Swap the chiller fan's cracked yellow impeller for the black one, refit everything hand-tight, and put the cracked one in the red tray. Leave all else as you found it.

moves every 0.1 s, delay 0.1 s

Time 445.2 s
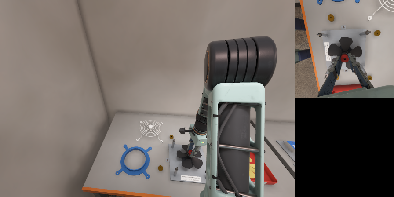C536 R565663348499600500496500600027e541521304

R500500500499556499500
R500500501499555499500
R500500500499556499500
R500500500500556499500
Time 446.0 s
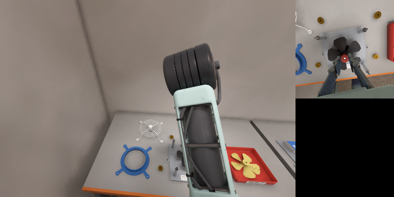C536 R565663348500600500600500493027e524526308

R500500500500534500500
R500500500500514500500
hold
hold
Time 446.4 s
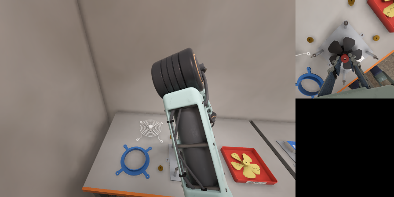C536 R565663348500600500584500446029e519529310

R500500500500502500510
R500500500500501500508
hold
hold
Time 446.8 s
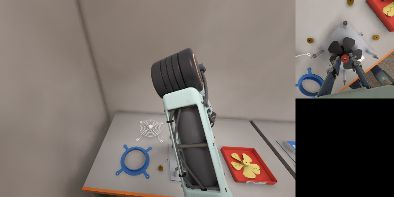C536 R565663348500600500584500445037e519529310

R500498500
R500485500
R496473500500495500491
R477478500500475500500
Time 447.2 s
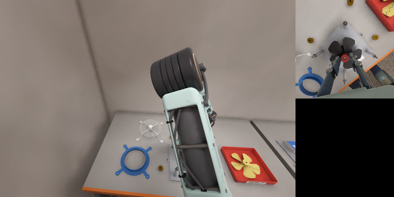C536 R566661348500600500583500445037e519528308

R456492501499455500500
R444504503499446500500
R441510503500445500500
R440512503500444500500
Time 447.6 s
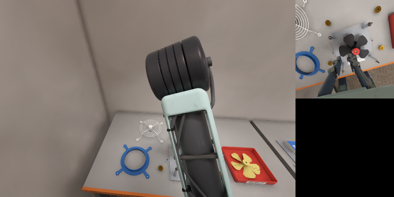C536 R550656348500600500600500498028e516521299

R441513502500445501500
R440513503499445501500
R440513503500445501500
R440513503500445501500
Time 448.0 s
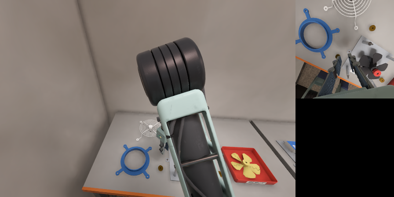C536 R523661349501600500568500573028e511522296

R442512502500446501500
R441513503500445501500
R440513503500445501500
R440513503499445501500
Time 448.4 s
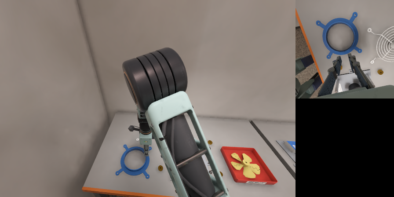C536 R497667350501600500491500600028e505526298

R442513503499445501500
R450513503500446501500
R459514502500447501500
R473517501500452501500
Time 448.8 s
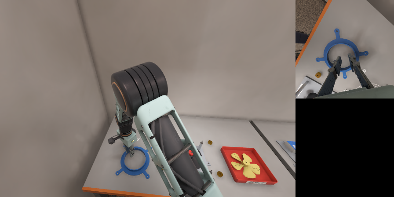C536 R473673350501600500420501560028e498534303

R485518501500461501500
R495511501500478501500
R499504500
R500500499500499501500
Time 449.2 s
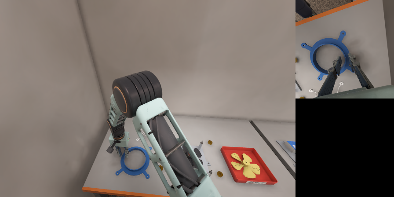C536 R464679350501600500400501508028e497539308

hold
hold
R501510500500501500500
R500520500500502500500
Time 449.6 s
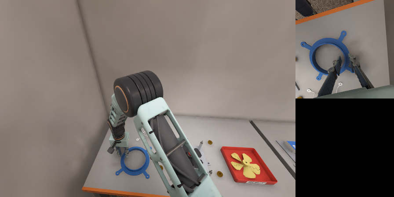C536 R464679350500600500400500507028e498539309

R500520501
R500513501500500500472
R500505500
hold
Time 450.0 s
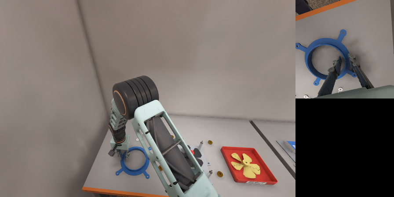C536 R465686350500600500400500509028e496544311

R500500500
hold
hold
R500498500
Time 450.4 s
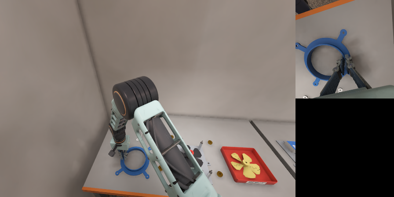C536 R464687350500600500400500508004e495544311

R500486500
R500470500
R502456500
R507450499
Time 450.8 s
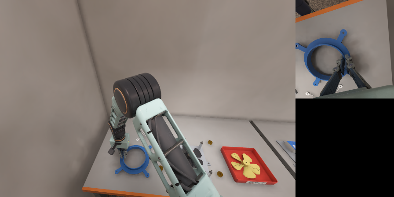C536 R464680350500600500400500508004e497540309

R520452499
R535459499
R547474499
R555486498
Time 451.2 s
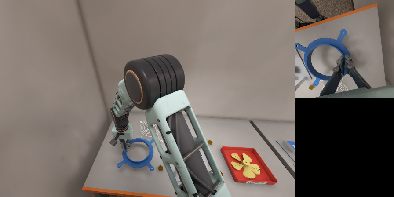C536 R473660350500600500400500508004e508526301

R558493497
R559494498
R559494498
R558494498
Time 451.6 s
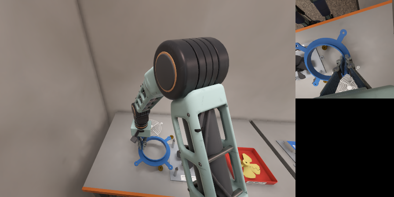C536 R498656350499600500400499508004e521519297

R557494497
R557494497
R558494498
R557495498
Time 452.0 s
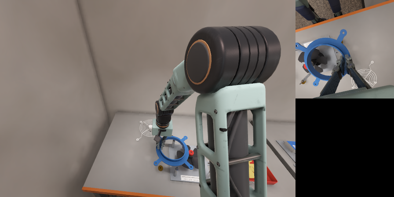C536 R523653349500600500400500508004e533515294

R549498498
R540502498
R525509499
R513513500
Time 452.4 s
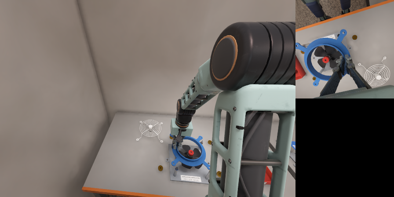C536 R544652349500600500400500508004e542514293

R504509500
R501503500500499500500
hold
hold
